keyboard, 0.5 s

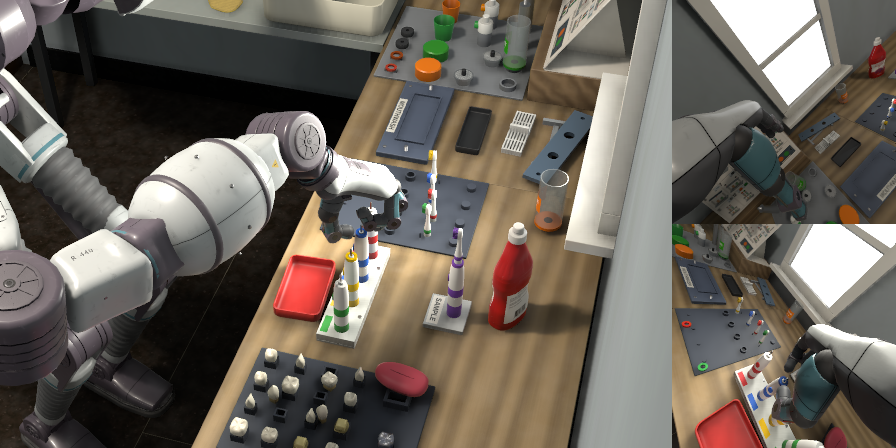R 23 1161 1216, 1 100 -2, 95 0 31, 15, tips 24 33 134, 26 82 136, 9 54 91. L 239 951 1745, 0 100 0, -83 0 55, 119, tips 21 13 152, 30 -130 154, 6 -130 154. Camera 1269, -1 68 73, 100 2 0

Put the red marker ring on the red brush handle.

R> r20 w3 x1 middle 0 0 1
